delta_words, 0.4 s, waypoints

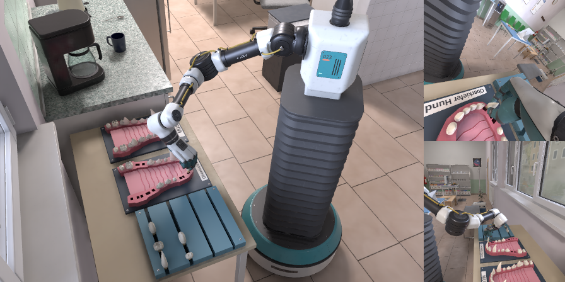R -95 1097 995, 1 100 -1, 88 -1 -48, 2, tips 15 35 125, 16 59 125, 7 45 64, -10 42 58, -22 41 52. Base. Camera 1145, 0 69 72, 100 0 0

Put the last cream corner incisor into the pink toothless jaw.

R down 2 away 1 tipaway 0 close 2t501508498i501492497m500500500r500500500l501499501 B499500500
